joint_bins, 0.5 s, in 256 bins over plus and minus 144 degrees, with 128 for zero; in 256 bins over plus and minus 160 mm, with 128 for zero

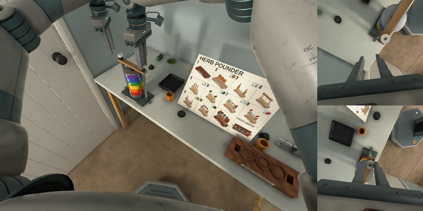R joints 116 -14 -122 59 -47 75 166, 640 163 262, 0 0 -100, -96 29 0, 27. L joints 99 36 -92 58 -86 96 -58, 761 366 258, 0 0 -100, -99 -16 0, 41. Torso joints 708. Base. Head 8 52. Camera 131 13 626, 61 9 -79, 14 -99 0

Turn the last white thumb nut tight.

128 128 128 128 128 128 128 74 128 128 128 128 128 128 128 81 128 128 128 128 128 128
